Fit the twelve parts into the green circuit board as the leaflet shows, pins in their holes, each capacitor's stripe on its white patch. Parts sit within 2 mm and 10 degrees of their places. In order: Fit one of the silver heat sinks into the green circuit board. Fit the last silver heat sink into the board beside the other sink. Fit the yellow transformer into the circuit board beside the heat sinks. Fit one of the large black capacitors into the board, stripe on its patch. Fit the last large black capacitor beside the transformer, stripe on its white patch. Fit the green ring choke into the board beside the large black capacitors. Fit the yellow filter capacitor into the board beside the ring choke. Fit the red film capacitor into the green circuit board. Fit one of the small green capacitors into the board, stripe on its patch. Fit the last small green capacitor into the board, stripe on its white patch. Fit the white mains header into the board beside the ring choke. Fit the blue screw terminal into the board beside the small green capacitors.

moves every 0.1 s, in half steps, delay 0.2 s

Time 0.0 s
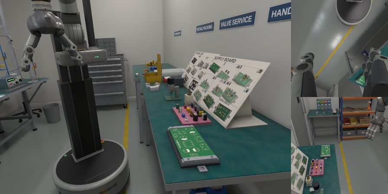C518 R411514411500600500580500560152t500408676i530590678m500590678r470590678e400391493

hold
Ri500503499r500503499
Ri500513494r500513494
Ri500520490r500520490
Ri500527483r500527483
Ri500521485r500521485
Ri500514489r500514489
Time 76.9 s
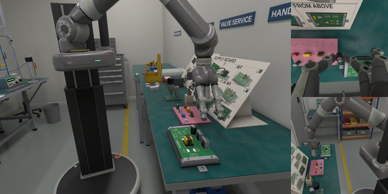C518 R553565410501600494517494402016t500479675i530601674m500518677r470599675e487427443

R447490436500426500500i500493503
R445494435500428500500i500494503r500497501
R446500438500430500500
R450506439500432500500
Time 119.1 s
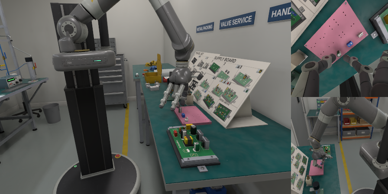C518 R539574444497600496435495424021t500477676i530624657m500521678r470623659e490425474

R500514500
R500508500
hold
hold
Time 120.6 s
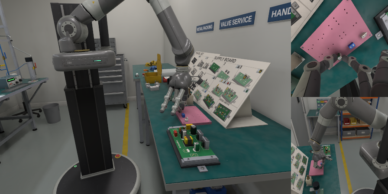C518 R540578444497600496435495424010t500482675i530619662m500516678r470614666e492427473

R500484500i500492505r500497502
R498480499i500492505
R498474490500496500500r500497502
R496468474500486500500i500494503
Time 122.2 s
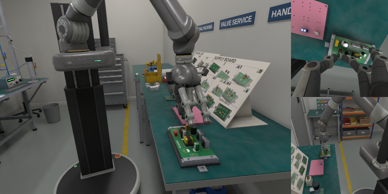C518 R531562387502600495539495408010t500483675i530597676m500516678r470607671e474421427

R487522414499452497500
R491526440501468498500
R494524467500482500500
R498516488498492499500
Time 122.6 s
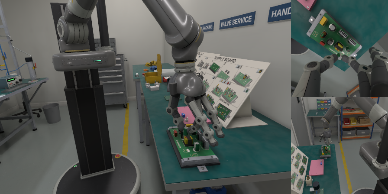C518 R527566366504600496571494430010t500483675i530597676m500516678r470607671e469429412

R498508499
hold
R500500500
hold
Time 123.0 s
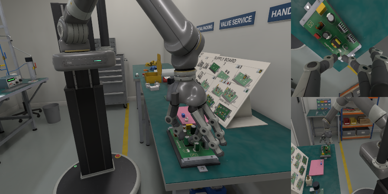C518 R527569363505600496575494435010t500483675i530597676m500516678r470607671e469431410

hold
R497510501500498500500
R497520501498496499500
R499520502
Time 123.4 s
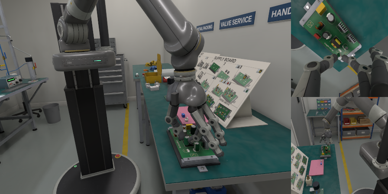C518 R527569363505600496575494435010t500483675i530597676m500516678r470607671e469431410

R500512500
R500510500
R500510500
R500510500
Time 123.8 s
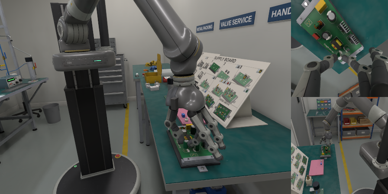C518 R527573363505600495576493436010t500483675i530597676m500516678r470607671e470433409

R500508500
R498506499
hold
hold
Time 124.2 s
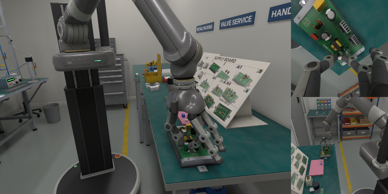C518 R527575363505600495576493436010t500483675i530597676m500516678r470607671e470435409

hold
Rt500507497m500488495
Rt500499500m500499500
Rt500498500m500501500
Rt500498500m500502500
Rt500497500m500503500
hold
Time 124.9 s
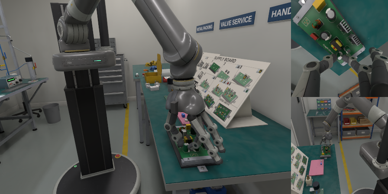C518 R527575363505600495576493436015t500480676i530597676m500518678r470607671e470435409

Rt500498500i500502499m500502500r500501499
Rt500498500i500514492r500509493
R500494500i500516490m500501500r500514490
R500486500i500515490r500513490
R499478502i500513490r500510492
R499474502i500512491
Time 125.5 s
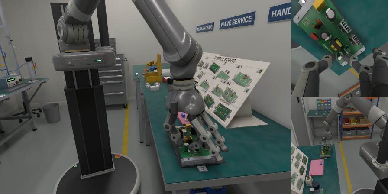C518 R527575363505600495576493436020t500477676i530610668m500521678r470617664e470434409

R502474505502492501500i500509493r500504497
R505476513502480501500
R509478530500464500500
R513482547500446500500r500501499
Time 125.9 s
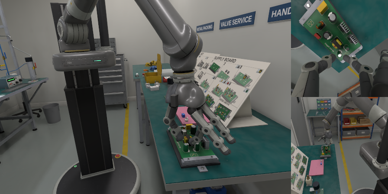C518 R527569364505600496579493439021t500477676i530624658m500521678r470624657e468430410

R516484559500432500500
R516490564501422503500
R518494564501420503500r500502498
R519496567499420502500
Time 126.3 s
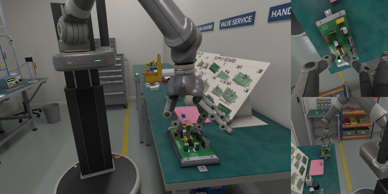C518 R530566373507600498596493473021t500477676i530625657m500521678r470623659e466427411

R519498567500420500500
R519502569502420501500
R517506566501420503500r500503497
R519508567499420502500
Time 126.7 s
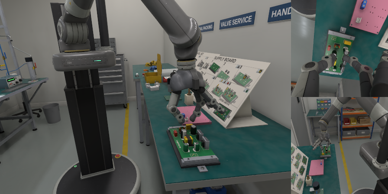C518 R534565390505600502591494542021t500477676i530624657m500521678r470623659e465426411

R519508567500420500500
R519512567500422500500
R518516564500424500500
R519520562498426499500
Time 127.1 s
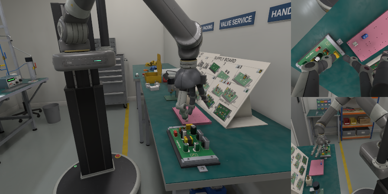C518 R539566405502600504549496587021t500477676i530624657m500521678r470622659e468428412

R515522552498438499500
R508524536500458500500
R505518519500476500500
R501514507
